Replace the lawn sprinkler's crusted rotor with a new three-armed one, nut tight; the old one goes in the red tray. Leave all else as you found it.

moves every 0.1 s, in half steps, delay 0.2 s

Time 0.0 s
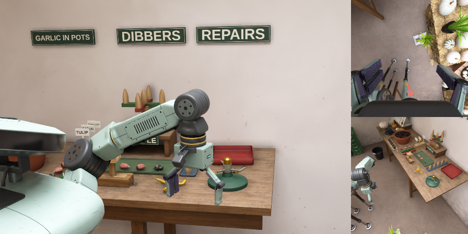C515 R507631533500600500585500447120e434613563

hold
R500496500
R500484500e500484500
R500470500e500468500
R500456500e500458500
R500448500e503454496
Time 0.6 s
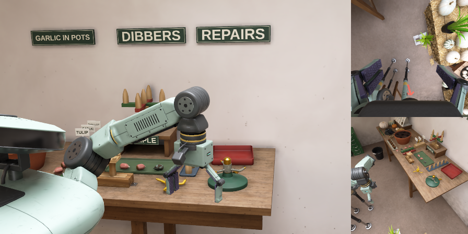C515 R507627533500600500585500447120e434610563

R500452500e501456497
R500460500e500460500
R500464500e501462502
R500462500e500460500
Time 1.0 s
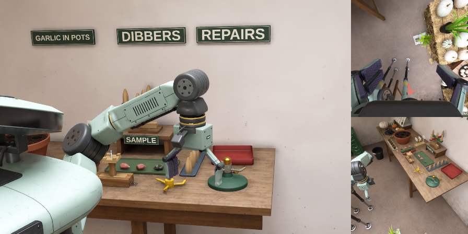C515 R507617533500600500585500447120e434600562

R500460500e500460500
R500460500e500460500
R500460500e500460500
R500468500e499462503
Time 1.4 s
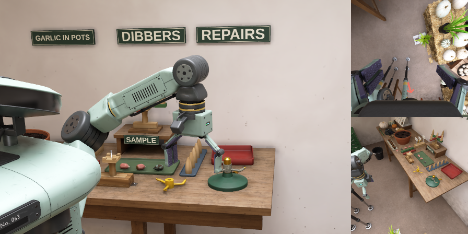C515 R507608533500600500585500447120e434591562

R500482500e497474504
R500494500
hold
hold
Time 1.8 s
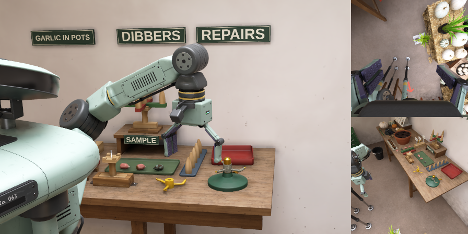C515 R507604533500600500585500447120e434586563

hold
hold
B502500500
B507501501
B515502502
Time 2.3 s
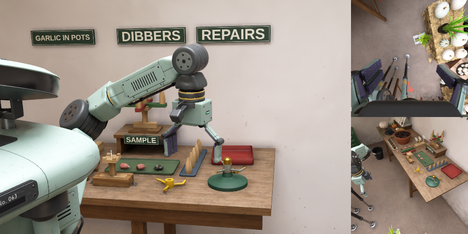C515 R507603533500600500585500447120e434586563

B525504504
B533505505
B541506506
B547507507
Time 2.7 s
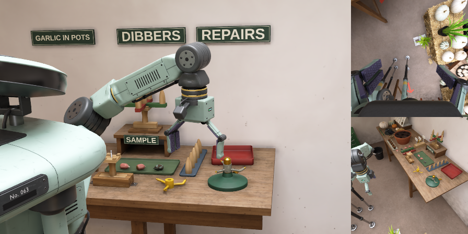C515 R510603543500600500586500448120e437586573

B553507508
B558508509
B562509509
B566510509
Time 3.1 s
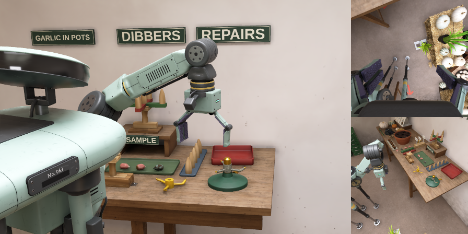C515 R517603567500600500587500450120e443586595

B567510510
B568510511
B566510510
B566510509
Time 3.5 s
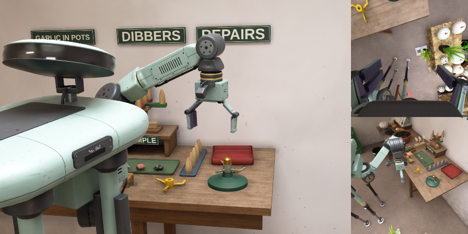C515 R525604599500600500588500453120e450586624

B564509509
B560508509
B555508509
B548507507
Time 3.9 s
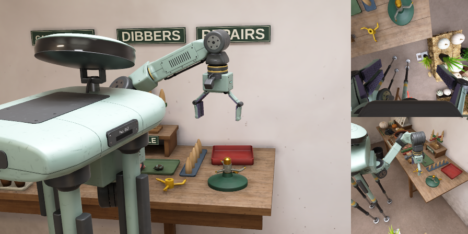C515 R532604629500600500590500456120e456586652

B542506506
B536505505
B527504504
B519503503
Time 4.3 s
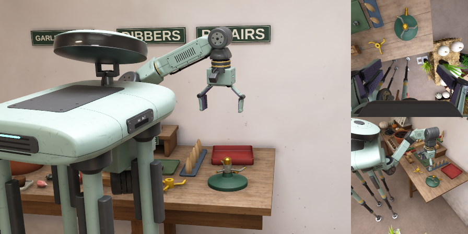C515 R536604649500600500590500457120e459586671

B510502502
hold
hold
hold
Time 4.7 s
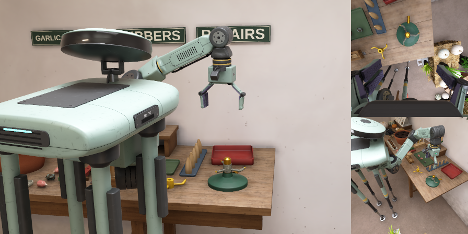C515 R536604655500600500591500458120e460586676

hold
hold
hold
R503520512500518500460
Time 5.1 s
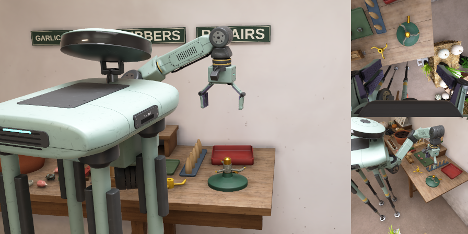C515 R536603655500600500591500458120e460586676

R506542526500538500460e504540527
R510562540500556500460e503556534
R511574546500568500460e501562535
R511580550500574500460e491552527
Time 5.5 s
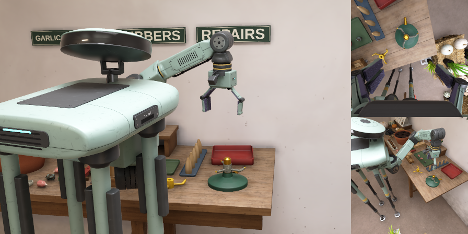C515 R537612660500600500577500436110e461593681

R511580550500572500460e482536518
R510578544502568499460e483534515
R509578538502560499463e491546518
R505564524500538500500e494542516
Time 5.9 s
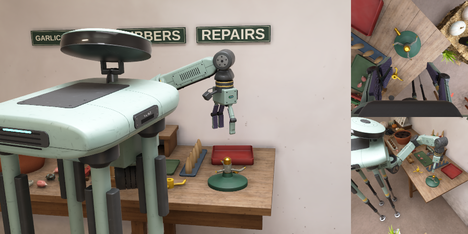C515 R540629670500600500532500405074e458603686

R503548512500518500500e487518506
R500530504e486496498
R498514501e488486494
R500506500
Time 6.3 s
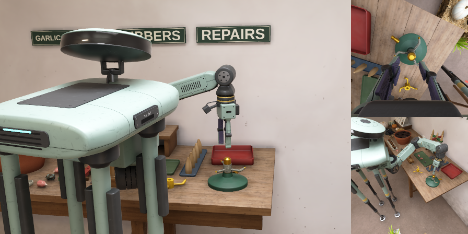C515 R541641674500600500514500401047e456608688

R500504500
hold
hold
hold
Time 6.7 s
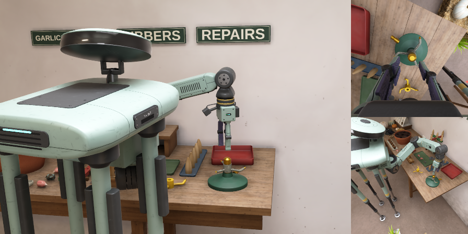C515 R541642674500600500514500401047e455607687

R503522492
R506544486
R506552490
R503550496
R499538498
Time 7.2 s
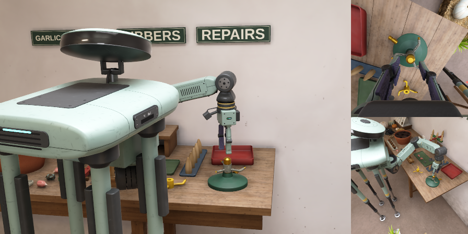C515 R542648672500600500514500401047e456611688

R500528500
R500514500
hold
hold
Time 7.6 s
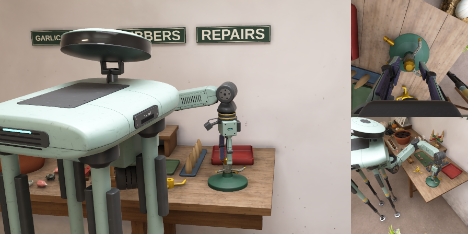C515 R542656672500600500514500401047e455614689

hold
R500500500500500500460
R500500500500500500460
R500500500500500500460
R500500500500500500460
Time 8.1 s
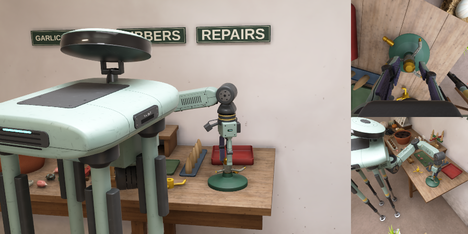C515 R542656672500600500514500401042e455614689

hold
hold
hold
hold
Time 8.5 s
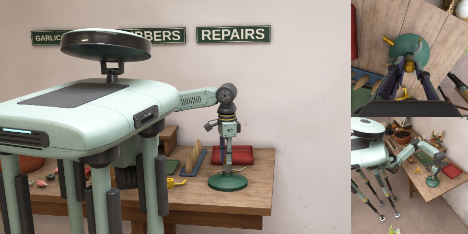C515 R542656672500600500514500401027e455614689

R500500500500496500500
R500500500500478500500
R500500500500456500500
R500500500500436500500
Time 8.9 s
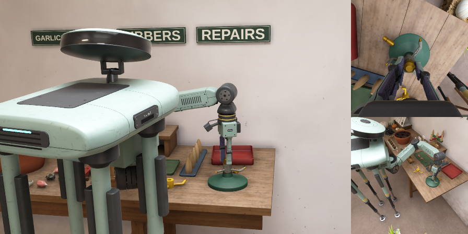C515 R542656672500600500521500402026e455614689

R500500500500422500500e490468489
R500500500500410500500
R500500500500402500500
R500500500500398500500e494478492
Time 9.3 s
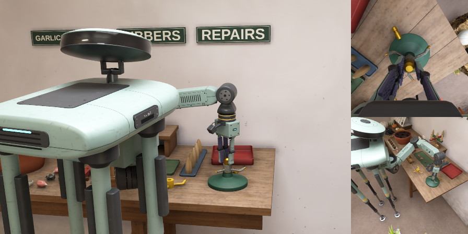C515 R542656672500600500570500429026e453607687

R500500500500396500500e500490496
R500500500500398500500e500500500
R500500500500394500500e500500500
R500500500500396500500e501504502
